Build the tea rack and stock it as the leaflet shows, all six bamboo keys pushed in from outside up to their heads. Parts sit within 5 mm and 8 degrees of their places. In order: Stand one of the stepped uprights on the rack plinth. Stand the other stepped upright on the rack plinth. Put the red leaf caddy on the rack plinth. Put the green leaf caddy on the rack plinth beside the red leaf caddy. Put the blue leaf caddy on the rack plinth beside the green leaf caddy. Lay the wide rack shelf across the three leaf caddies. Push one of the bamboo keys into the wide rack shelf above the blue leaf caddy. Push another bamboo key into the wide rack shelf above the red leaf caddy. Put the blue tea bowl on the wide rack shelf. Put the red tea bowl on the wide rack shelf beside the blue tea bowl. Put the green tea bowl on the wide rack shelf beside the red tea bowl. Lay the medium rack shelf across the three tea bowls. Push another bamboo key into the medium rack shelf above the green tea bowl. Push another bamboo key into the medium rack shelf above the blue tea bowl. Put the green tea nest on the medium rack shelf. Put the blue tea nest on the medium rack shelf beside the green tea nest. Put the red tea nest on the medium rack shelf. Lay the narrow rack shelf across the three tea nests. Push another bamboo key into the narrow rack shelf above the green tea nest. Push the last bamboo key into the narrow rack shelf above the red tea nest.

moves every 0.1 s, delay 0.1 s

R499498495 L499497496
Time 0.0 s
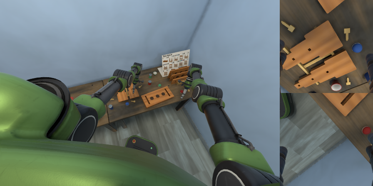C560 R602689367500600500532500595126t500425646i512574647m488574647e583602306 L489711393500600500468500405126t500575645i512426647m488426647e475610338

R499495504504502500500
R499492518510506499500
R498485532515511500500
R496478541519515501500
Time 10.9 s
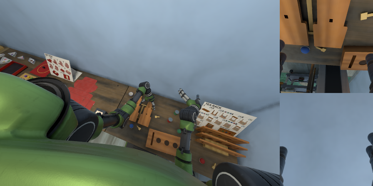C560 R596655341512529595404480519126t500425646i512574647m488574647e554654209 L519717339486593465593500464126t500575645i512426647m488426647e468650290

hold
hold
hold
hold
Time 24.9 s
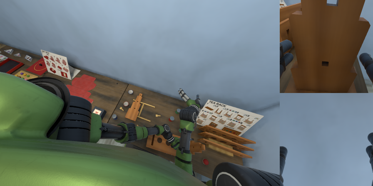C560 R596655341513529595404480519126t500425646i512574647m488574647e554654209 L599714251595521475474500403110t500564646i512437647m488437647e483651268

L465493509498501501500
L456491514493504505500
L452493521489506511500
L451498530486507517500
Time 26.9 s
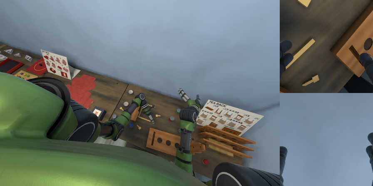C560 R596655341512529595404480519126t500425646i512574647m488574647e554654209 L524725314530590469542458420110t500564646i512437647m488437647e460655274

L453504545501477524500
L453503545502476523500
L453503544503475522500
L453502543504475520500
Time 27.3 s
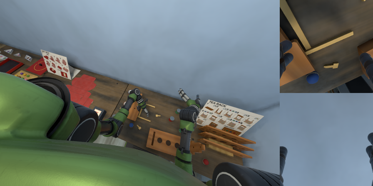C560 R596655341512529595404480519126t500425646i512574647m488574647e554654209 L507727330511596474572474436110t500564646i512437647m488437647e459654277

L457501539505476518500
L463501534505479515500
L473500524504485510500
L485500513
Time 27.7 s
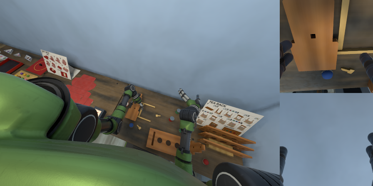C560 R596655340513529595404480519126t500425646i512574647m488574647e554654208 L491728344496598479591495459110t500564646i512437647m488437647e458654281

L494499505501497502500
hold
hold
hold
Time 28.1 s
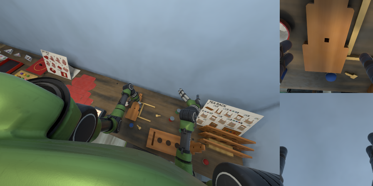C560 R596655340513529595404480519126t500425646i512574647m488574647e554654208 L487728347493598480594500466110t500564646i512437647m488437647e457654282

hold
hold
L501500499
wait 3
L500512499
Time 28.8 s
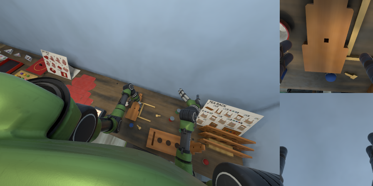C560 R596655340513529595404480519126t500425646i512574647m488574647e554654208 L487728347493598480594500466110t500564646i512437647m488437647e457654282

L500525499
L500535499
L500536500
L500532500
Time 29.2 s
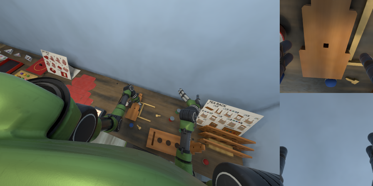C560 R596655341513529595404480519126t500425646i512574647m488574647e554654209 L487735347493598480594500466110t500564646i512437647m488437647e458653284

L500526499
L500515499
hold
L500501499
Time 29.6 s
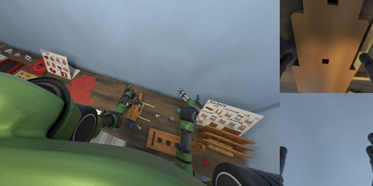C560 R596655340513529595404480519126t500425646i512574647m488574647e554654208 L487745347493598480594500466110t500564646i512437647m488437647e459652289

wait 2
Lt500497500i500503500m500503500
Lt500496500i500504500m500504500
Lm500504500
Lt500496500i500504500m500504500
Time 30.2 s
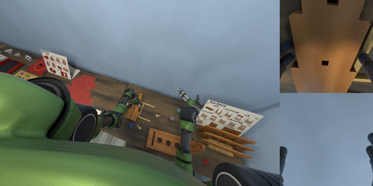C560 R596655340513529595404480519126t500425646i512574647m488574647e554654208 L487745347493598480594500466105t500562646i512439647m488439647e459652289

Lt500496500i500504500m500504500
Li500504500m500504500
Lt500496500i500504500m500504500
Lt500496500i500504500m500504500
Lt500496500i500504500m500504500
Lt500496500i500504500m500504500
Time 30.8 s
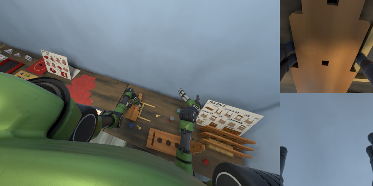C560 R596655340513529595404480519126t500425646i512574647m488574647e554654208 L487745347493598480594500466091t500555646i512447647m488447647e459652289

Lt500496500i500505500m500500499
Lt500496500i500499500m500499500
Lt500495500i500504500m500505500
Lt500483499i500514500m500514500
Lt500472497i500523499m500523499
Lt500470496i500525499m500524499
L499497499t500469495i500527498m500527498
L499488499
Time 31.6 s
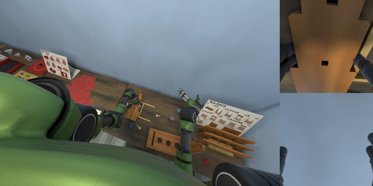C560 R596655340513529595404480519126t500425646i512574647m488574647e554654208 L487745347493598480594500466084t500550645i512449647m488449646e459652289

L499477500
L500469500
L500467499
L500476499
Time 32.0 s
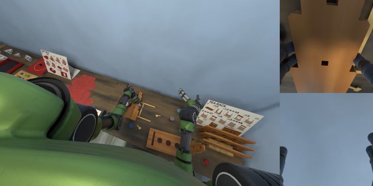C560 R596655340513529595404480519126t500425646i512574647m488574647e554654208 L487738347493598481594500466083t500549645i512449647m488449646e458653285

hold
hold
hold
hold
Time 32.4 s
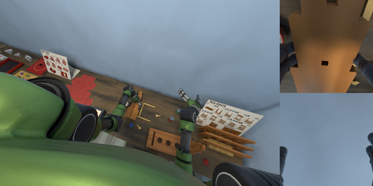C560 R596655340513529595404480519126t500425646i512574647m488574647e554654208 L487734347493598481594500466083t500549645i512449647m488449646e458653283

hold
L508494491501506496500
L516489482502512490500
L524484473503517484500
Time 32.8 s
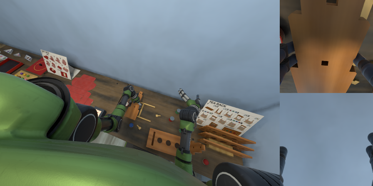C560 R596655340513529595404480519126t500425646i512574647m488574647e554654208 L489733346495598481593497462083t500549645i512449647m488449646e458653283

L527482469504520481500
L529480467505521479500
L529479467507521479500
L528479466508521478500
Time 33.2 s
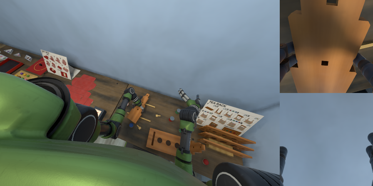C560 R596655340513529595404480519126t500425646i512574647m488574647e554654208 L499727336514598486578481441083t500549645i512449647m488449646e457655274

L527480466508520478500
L525480466509519477500
L525480466510518477500
L523480464511518477500
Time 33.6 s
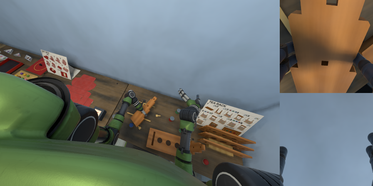C560 R596655340513529595404480519126t500425646i512574647m488574647e554654208 L509720325537593491555471421083t500549645i512449647m488449646e454656264

L523480464511517476500
L522480463511517476500
L521479464512516476500
L519479463512516476500
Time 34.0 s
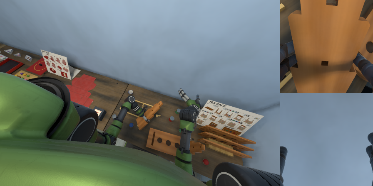C560 R596655341513529595404480519126t500425646i512574647m488574647e554654209 L518713312560580494528472408083t500549645i512449647m488449646e451656254

L517479463512515476500
L516480461512516476500
L515480460512516475500
L513482458511516475500
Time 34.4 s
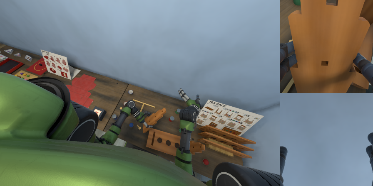C560 R596655341513529595404480519126t500425646i512574647m488574647e554654209 L525706299579561491503482402083t500549645i512449647m488449646e447654246

L512484456510515475500
L510491451507514475500
L508499447505513476500
L504506450501510481500
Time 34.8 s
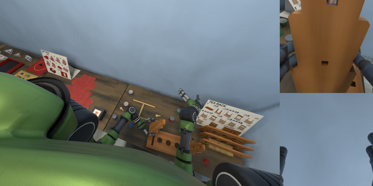C560 R596655341513529595404480519126t500425646i512574647m488574647e554654209 L530701283591536481482496402083t500549645i512449647m488449646e442653241

L502509458499506486500
L500508474
L499505487499501497500
L499501496500501499500
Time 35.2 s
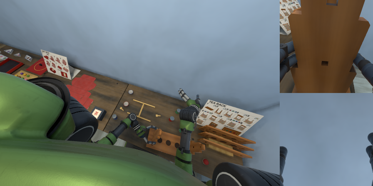C560 R596655341513529595404480519126t500425646i512574647m488574647e554654209 L532703270594521475474500403083t500549645i512449647m488449646e437652240

hold
L500499500
hold
hold
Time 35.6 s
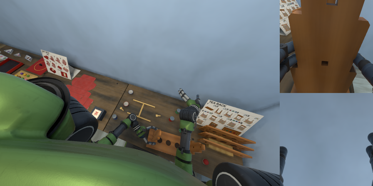C560 R596655341513529595404480519126t500425646i512574647m488574647e554654209 L531704270594521474474500404083t500549645i512449647m488449646e437652240

L499503499
L500507499
L500509499
L500508499
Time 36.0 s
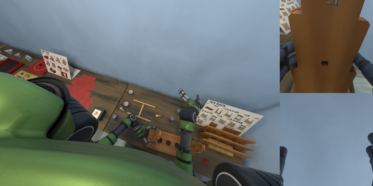C560 R596655341513529595404480519126t500425646i512574647m488574647e554654209 L532705270594521474474500404083t500549645i512449647m488449646e437652241

L499508499
L499507499
hold
L500501500
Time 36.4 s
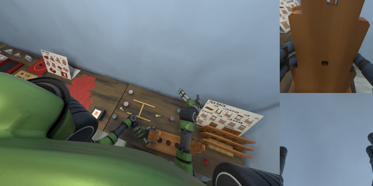C560 R596655341513529595404480519126t500425646i512574647m488574647e554654209 L531708269594521474474500404083t500549645i512449647m488449646e438653242

hold
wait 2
L499505499
L499511499
L499516499
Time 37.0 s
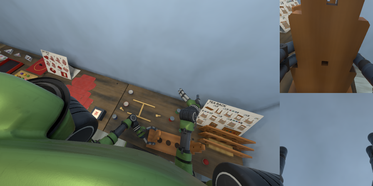C560 R596655341513529595404480519126t500425646i512574647m488574647e554654209 L532709270594521474474500404083t500549645i512449647m488449646e439653242

L500515500
L499510499
hold
L499501499
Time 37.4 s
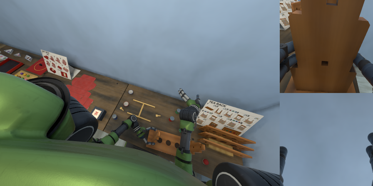C560 R596655341513529595404480519126t500425646i512574647m488574647e554654209 L531714270594521474474500404083t500549645i512449647m488449646e440654244

hold
hold
R498513496493498497500t500504500i500496500m500496500 L500500499t500477498i500521499m500520499
R496527494485496494500t500512500i500488500m500488500 L498500500t500492500i500507500m500507500
R494542490477493492500 L488498503t500501500i500499500m500499500
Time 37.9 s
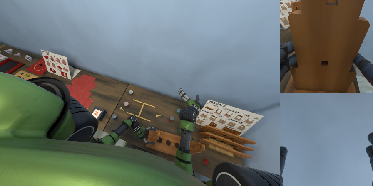C560 R596656341512531594404481519126t500426646i512573647m488573647e554654209 L531715270594521474474500404084t500549645i512449647m488449646e441654245

R493549488473491490500t500511499i500489499m500489499 L477495505501499500500t500502500i500498500m500498500
R493553486470489490500t500511500i500489500m500489500 L471493507503498498500t500503500i500497500m500497500
R492555485469487490500t500511500i500489500m500489500 L470496508507497497500t500503500i500496500m500496500
R491555485469486491500t500512500i500488500m500488500 L472508513514498502500t500511500i500491500m500491500
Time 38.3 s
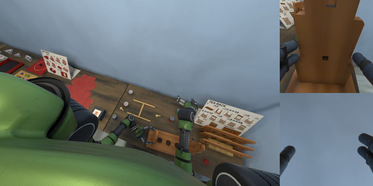C560 R593673337509557582401497512100t500441646i512558647m488558647e554655210 L525713271595521475475501403088t500552645i512446646m488447646e441653240

R491555484470485492500t500511500i500489500m500489500 L473522518519500508500i500494500m500494500
R491554483470484493500t500502500i500498500m500498500 L473531523520502514500t500506500m500496500
R491555481470483494500t500512500i500491500m500491500 L472534525518503518500
R490554481470481494500t500501500i500499500m500499500 L474530522514503517500
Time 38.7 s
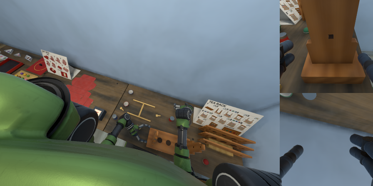C560 R590694331503582557401509493076t500453646i512546647m488546647e556655213 L515719277593531481475518405105t500562645i512440647m488440646e445652236

R489554480470480495500t500512499i500491500m500491500 L478524518510502515500
R489552478471480497500t500499500i500499500m500499500 L486514511506501509500
R489550478473480498500t500499500
R490543480477482499500
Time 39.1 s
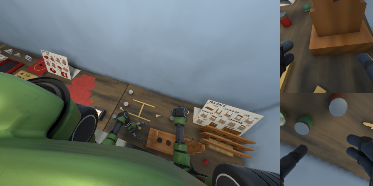C560 R587713323500597524406508466062t500461645i512540647m488540647e557656218 L507728284586549484468525409105t500562645i512439647m488439646e447653237

R492534484482485500500
R495520489489490500500 L500500499
hold
hold
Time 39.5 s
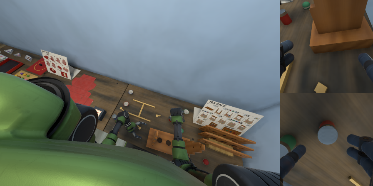C560 R584727316498600500414499448067t500457646i512541647m488541647e557656223 L507729284585550484468526409105t500562645i512439647m488439646e447653237

hold
R500510499
R500520499
R500527498
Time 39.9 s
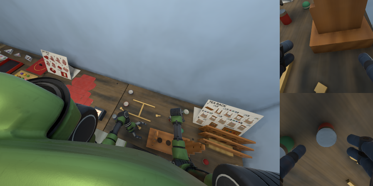C560 R584728316499600499415498447067t500457646i512541647m488541647e557656223 L507729284585550484468526409105t500562645i512439647m488439646e447653237

R500527499
R500524499
R500520499
R500513499
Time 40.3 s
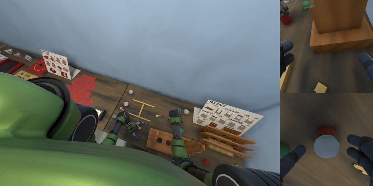C560 R584737316498600499415498447067t500457646i512541647m488541647e558656225 L507729284585550484468526409105t500562645i512439647m488439646e447653237

hold
hold
hold
Rt500504500i500496500m500496500
Rt500505500i500495500m500495500
